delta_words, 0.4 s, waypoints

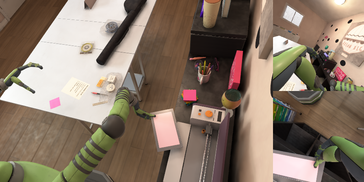R -106 1248 586, 89 33 -32, -34 94 2, 0, tips 15 34 146, 24 47 144, 10 46 144. L -677 829 649, 92 39 -7, -18 24 -95, 118, tips 15 27 141, 23 -110 144, 6 -110 144. Camera 1326, -14 84 53, 99 17 0

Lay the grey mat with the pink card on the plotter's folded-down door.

R right 58 down 12 near 73 cw 18t504531494i495483490m496485491 L right 0
